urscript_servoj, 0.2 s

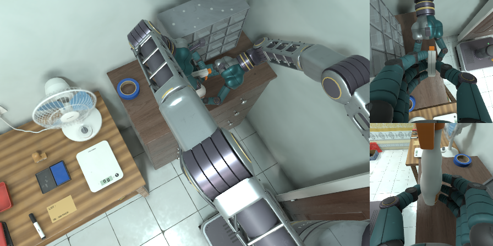R joints -2 82 -29 56 76 71 -45, 866 24 968, 7 84 -53, 100 -8 1, 51, tips 0 -41 231, 37 40 235, 0 39 235, -37 35 234. L joints 2 62 3 52 9 72 -15, 870 56 1162, -10 -51 -86, -98 20 -1, 18, tips 0 25 231, 37 -21 234, 0 -21 234, -37 -21 234. Torso joints 289. Camera 434 400 2095, 28 -21 -94, -49 -87 4
servoj([-0.0318, 1.4361, -0.5076, 0.9760, 1.3190, 1.2455, -0.7941]) # right
rq_move(191) # right
set_thumb([0.000, -0.041, 0.231]) # right
set_index([0.037, 0.040, 0.235]) # right
set_middle([0.000, 0.039, 0.235]) # right
set_ring([-0.037, 0.035, 0.234]) # right
servoj([0.0428, 1.0877, 0.0442, 0.9002, 0.1521, 1.2540, -0.2637]) # left
rq_move(232) # left
set_thumb([0.000, 0.025, 0.231]) # left
set_index([0.037, -0.021, 0.234]) # left
set_middle([0.000, -0.021, 0.234]) # left
set_ring([-0.037, -0.021, 0.234]) # left
set_torso([0.289])

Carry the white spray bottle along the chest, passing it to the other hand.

servoj([-0.0283, 1.4400, -0.5073, 0.9694, 1.3182, 1.2505, -0.7876]) # right
rq_move(209) # right
set_thumb([0.000, -0.025, 0.227]) # right
set_index([0.037, 0.031, 0.232]) # right
set_middle([0.000, 0.028, 0.232]) # right
set_ring([-0.037, 0.026, 0.232]) # right
servoj([0.0424, 1.0888, 0.0441, 0.8948, 0.1522, 1.2620, -0.2626]) # left
rq_move(251) # left
set_thumb([0.000, 0.005, 0.223]) # left
set_index([0.037, -0.011, 0.230]) # left
set_middle([0.000, -0.011, 0.230]) # left
set_ring([-0.037, -0.011, 0.230]) # left
